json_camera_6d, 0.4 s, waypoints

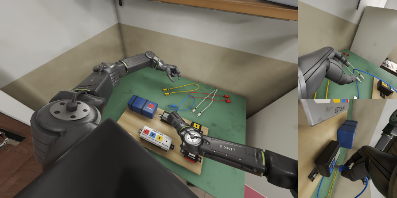R 143 92 620, 33 -27 91, -88 -44 18, 2, tips 11 29 104, 14 48 106, 5 38 53, -8 36 47, -18 35 43. L 160 -116 654, 40 91 -6, -91 39 -18, 15, tips 13 -20 105, 13 -59 105, 5 -36 62, -8 -34 55, -18 -33 49. Base. Head 40 53. Camera 636, 0 -60 -80
{"right": {"position": [0.143, 0.092, 0.620], "rotation": [-0.353, 0.854, 0.382, -0.877, -0.445, 0.184], "gripper": 0.002, "thumb": [0.011, 0.029, 0.104], "index": [0.014, 0.048, 0.106], "middle": [0.005, 0.038, 0.053], "ring": [-0.008, 0.036, 0.047], "little": [-0.018, 0.035, 0.043]}, "left": {"position": [0.160, -0.116, 0.654], "rotation": [0.138, -0.128, -0.982, -0.905, 0.386, -0.178], "gripper": 0.015, "thumb": [0.013, -0.020, 0.105], "index": [0.013, -0.059, 0.105], "middle": [0.005, -0.036, 0.062], "ring": [-0.008, -0.034, 0.055], "little": [-0.018, -0.033, 0.049]}, "base": [0.000, 0.000, 0.000], "head": [0.703, 0.928]}

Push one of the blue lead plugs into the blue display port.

{"right": {"position": [0.143, 0.097, 0.629], "rotation": [-0.352, 0.854, 0.383, -0.878, -0.443, 0.181], "gripper": 0.000, "thumb": [0.015, 0.049, 0.096], "index": [0.017, 0.028, 0.097], "middle": [0.005, 0.038, 0.053], "ring": [-0.009, 0.035, 0.047], "little": [-0.018, 0.034, 0.043]}, "left": {"position": [0.159, -0.116, 0.654], "rotation": [0.138, -0.128, -0.982, -0.905, 0.386, -0.178], "gripper": 0.015, "thumb": [0.013, -0.019, 0.105], "index": [0.013, -0.059, 0.105], "middle": [0.005, -0.036, 0.062], "ring": [-0.009, -0.034, 0.055], "little": [-0.018, -0.033, 0.049]}, "base": [0.000, 0.000, 0.000], "head": [0.703, 0.928]}
